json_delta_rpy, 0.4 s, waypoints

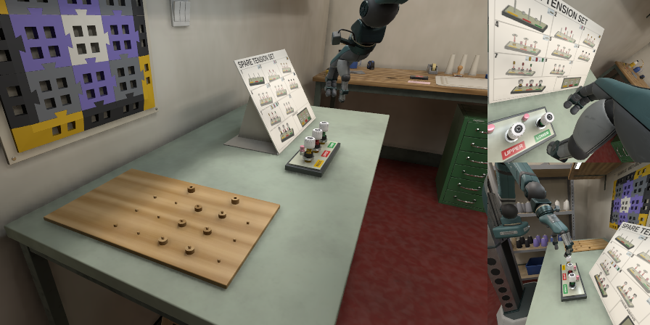R 381 -496 185, 3 4 -100, 46 -89 -2, 60, tips 15 10 124, 24 85 125, 6 84 125. Base. Camera 316 395 375, 32 -85 -42, -93 -36 0

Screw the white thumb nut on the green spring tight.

{"arm": {"position": {"x": -0.3, "y": 2.5, "z": 2.3}, "rotation": {"roll": -2.3, "pitch": 1.9, "yaw": 4.2}, "thumb": {"thumb_x": 0.1, "thumb_y": -0.1, "thumb_z": 0.0}, "index": {"index_x": -0.1, "index_y": 0.0, "index_z": -0.7}, "middle": {"middle_x": 0.0, "middle_y": 0.1, "middle_z": 0.0}}, "base": {"forward": 0.1, "left": 0.0, "turn_left": 0.0}}
